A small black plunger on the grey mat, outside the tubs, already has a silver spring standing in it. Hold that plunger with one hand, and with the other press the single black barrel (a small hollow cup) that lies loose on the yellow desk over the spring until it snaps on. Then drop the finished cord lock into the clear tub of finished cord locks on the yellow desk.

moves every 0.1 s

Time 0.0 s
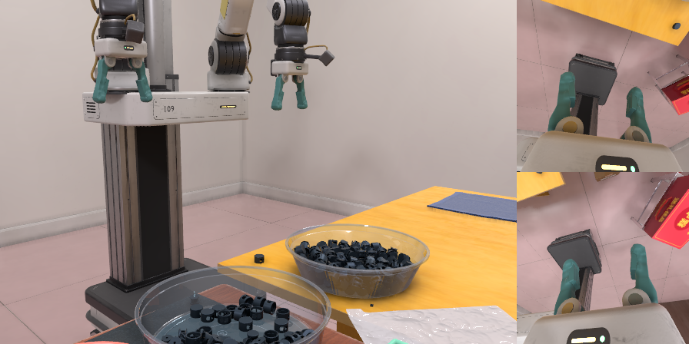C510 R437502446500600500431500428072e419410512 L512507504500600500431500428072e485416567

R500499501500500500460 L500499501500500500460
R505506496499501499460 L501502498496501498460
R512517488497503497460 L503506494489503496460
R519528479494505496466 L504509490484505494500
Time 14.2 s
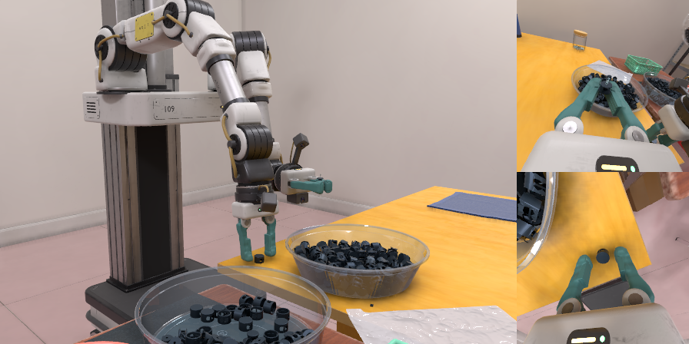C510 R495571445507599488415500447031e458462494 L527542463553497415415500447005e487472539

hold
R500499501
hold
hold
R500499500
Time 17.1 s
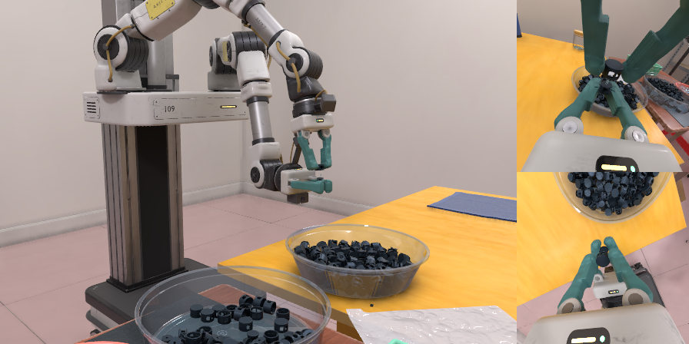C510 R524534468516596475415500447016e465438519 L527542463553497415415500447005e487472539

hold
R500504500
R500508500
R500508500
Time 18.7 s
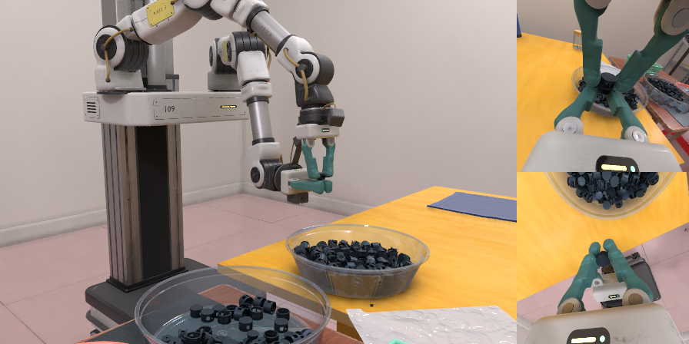C510 R524538467508599488415500447016e466445513 L527542463553497415415500447005e487472539

hold
hold
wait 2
R500502501
R500504501
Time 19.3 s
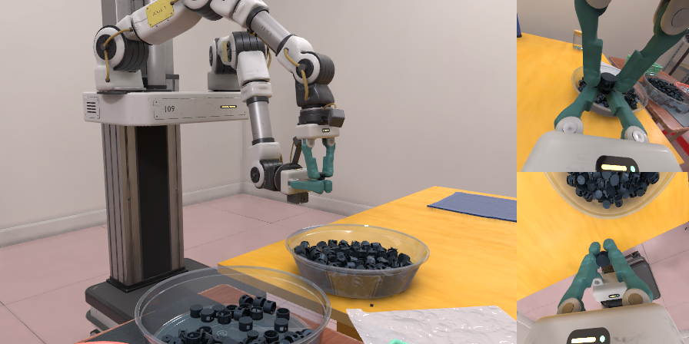C510 R525538467508599488415500447016e466446513 L527542463553497415415500447005e487472539

R499505501
R499506501
R499505501
R500503500
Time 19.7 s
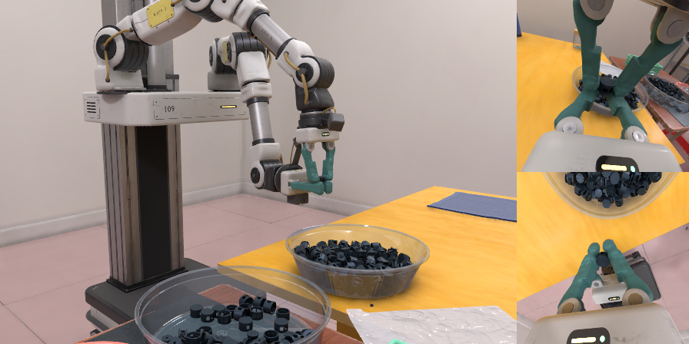C510 R524540467508599488415500447016e467446513 L527543463553497415415500447004e487473539

R500499500
R500496500
R500494500
R500494500
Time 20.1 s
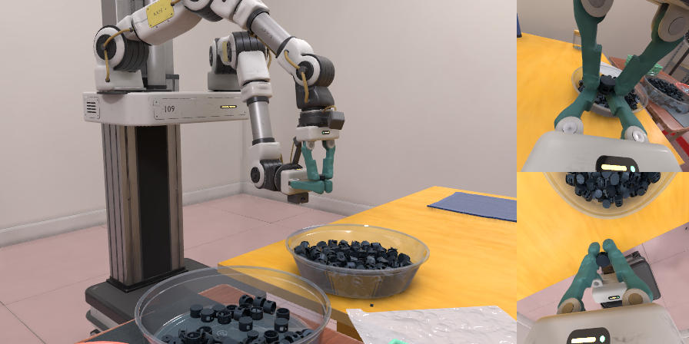C510 R524539467507599488415500447016e466446513 L527542463553497415415500447004e487472539

hold
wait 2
R500498501
R500500501 L499501502500500500520
hold
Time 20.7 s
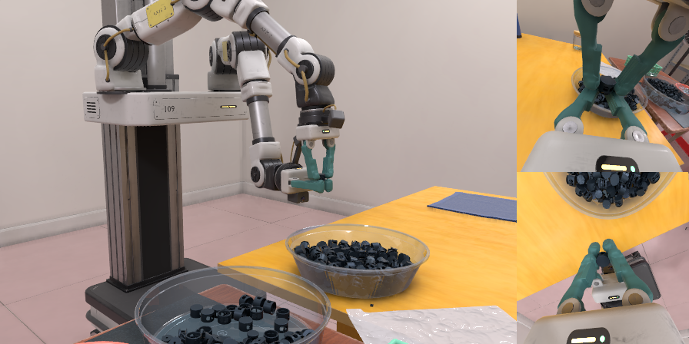C510 R525538467508599488415500447016e466446513 L527542463553497415415500447004e487472539

hold
hold
R499499501
hold
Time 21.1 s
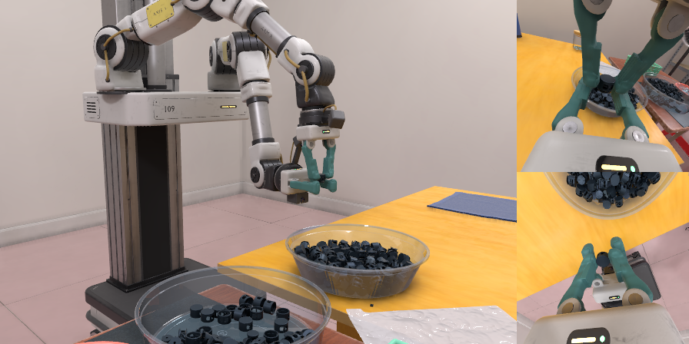C510 R525538467508599488415500447016e466446513 L527542463553497415415500447026e487472539

R500498499
R504494489499500500500
R507492476497498499500 L500499502
R507502464494495495500 L500499508
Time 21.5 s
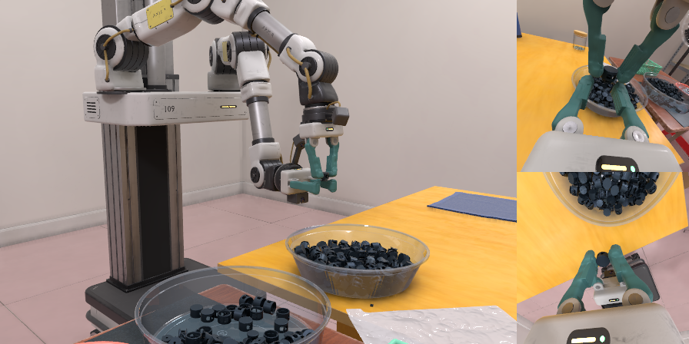C510 R526537462508599487416500446016e466448511 L527542464553497415415500447026e487472539

R506515456490493492500 L500499516
R503526455488492490500 L500499521
R502531459487491490500 L500499523
R502535465487491490500 L501499524
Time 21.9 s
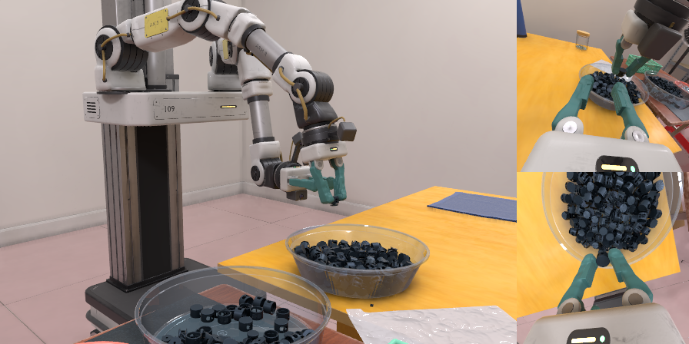C510 R528546444521594474422500437016e465459503 L527542471552497415415500448026e487469539

R503535473489493491500 L501499524
R502531480492495493500 L501499523
R501522488 L501499519
R500511494498499498500 L501499512
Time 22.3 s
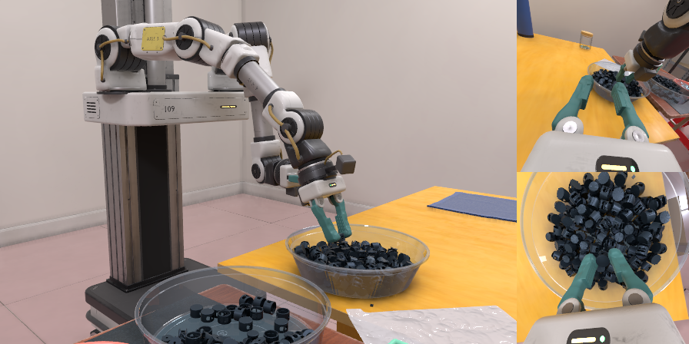C510 R529559435532589466427500432016e463473498 L527542480552497415415500448026e488467539

hold
hold
R499499501
R500499501500500500520
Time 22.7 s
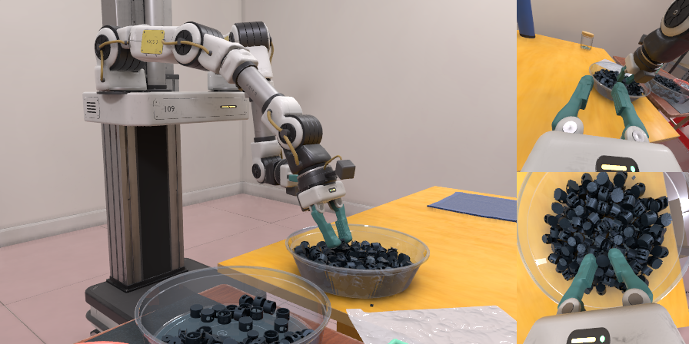C510 R529560434532588466427500431016e463474498 L527542481553497415415500447026e488467539

hold
R499499501
hold
R499497502
